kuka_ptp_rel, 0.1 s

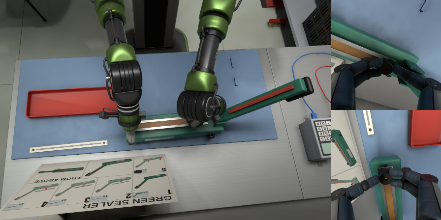R joints -9 21 78 -7 -59 -169, 660 -145 951, 0 0 -100, -100 1 0, 18, tips 0 -21 129, 12 15 131, -12 15 131. L joints -18 46 36 -32 -106 -54, 655 90 951, -1 0 -100, -34 94 0, 18, tips 0 21 129, 12 -14 130, -12 -15 131. Torso joints 757. Base. Camera 876 -108 1756, -31 9 -95, 9 99 6

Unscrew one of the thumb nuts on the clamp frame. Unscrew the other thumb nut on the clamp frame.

R: PTP_REL {A1 -0.54, A2 0.21, A3 -0.35, A4 -3.29, A5 -0.69, A6 5.19}
R: GRIP(23.5)
R: SET_thumb({thumb_x 0.0, thumb_y -1.2, thumb_z 0.1})
R: SET_index({index_x 0.0, index_y 2.1, index_z 0.3})
R: SET_middle({middle_x 0.0, middle_y 2.0, middle_z 0.2})
L: PTP_REL {A1 -0.24, A2 -1.20, A3 2.18, A4 -1.54, A5 1.18, A6 -3.91}
L: GRIP(22.6)
L: SET_thumb({thumb_x 0.0, thumb_y 1.6, thumb_z 0.0})
L: SET_index({index_x 0.0, index_y -1.8, index_z 0.2})
L: SET_middle({middle_x 0.0, middle_y -1.8, middle_z 0.2})
